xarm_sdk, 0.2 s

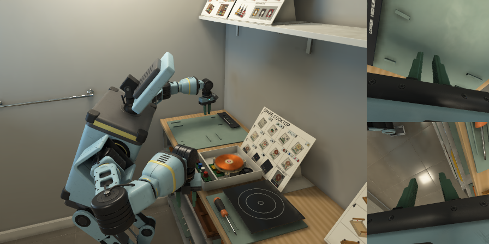R 352 -310 151, -1 1 -100, 100 5 -1, 44. L 474 679 100, 0 0 -100, -87 -50 0, 20. Base. Camera 396 -1116 855, -5 91 -42, 100 3 -4
right.set_servo_cartesian([352.0, -310.1, 150.9, -179.6, -0.8, 92.7])
right.set_gripper_position(341)
left.set_servo_cartesian([474.4, 679.1, 99.6, 180.0, -0.2, -60.2])
left.set_gripper_position(154)
base.move(0.0, 0.0, 0.0)

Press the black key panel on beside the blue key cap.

right.set_servo_cartesian([352.0, -309.4, 151.1, -179.6, -0.8, 92.7])
left.set_servo_cartesian([474.5, 679.6, 99.1, 180.0, -0.2, -60.2])
base.move(0.0, 9.6, -0.9)
